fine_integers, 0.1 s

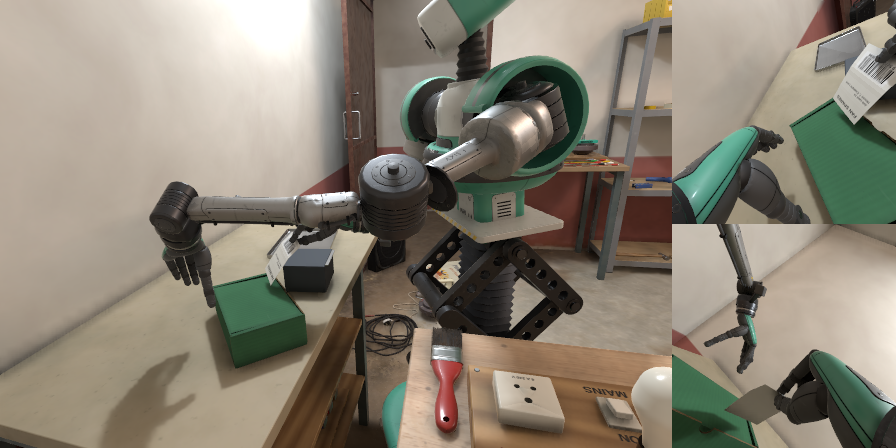R 448 27 172, 83 -6 -55, 56 13 82, 0, tips 15 40 124, 17 51 125, 6 45 62, -10 43 56, -22 42 51. L 629 145 131, -7 -3 -100, -37 93 0, 96, tips 15 12 123, 21 -106 124, 4 -106 125, -12 -107 122, -28 -104 102. Base. Camera 425 812 456, -9 -95 -31, -99 11 -6
44779,2731,17243,15198,16725,7428,0,1488,4035,12366,1669,5082,12514,606,4532,6246,-988,4297,5573,-2171,4184,5079,62916,14471,13071,5789,-30108,217,9600,1497,1239,12285,2105,-10576,12418,365,-10649,12549,-1232,-10704,12179,-2750,-10408,10234,0,0,0

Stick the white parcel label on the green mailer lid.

48672,6235,16882,14339,17926,7884,0,1580,4897,12070,1808,3983,12108,606,4449,6293,-1001,4325,5561,-2131,4184,5072,62939,14479,13038,5786,-30099,225,9600,1540,1235,12286,2149,-10595,12377,369,-10664,12547,-1227,-10701,12182,-2766,-10499,10213,5,3,4
